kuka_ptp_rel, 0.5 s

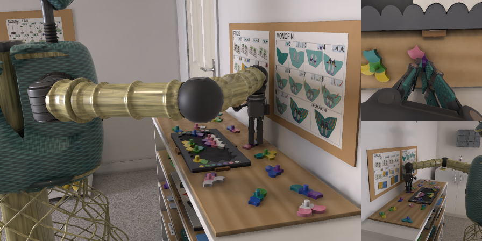R joints 94 40 85 100 -87 -88 74, 762 -138 43, -1 0 -100, 26 97 0, 12. Torso joints 536. Base. Camera 329 -1420 479, 12 96 -26, 99 -13 -5

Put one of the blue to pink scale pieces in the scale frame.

PTP_REL {A1 1.77, A2 -0.06, A3 0.04, A4 -0.18, A5 1.55, A6 -0.94, A7 -0.42}
GRIP(0.4)
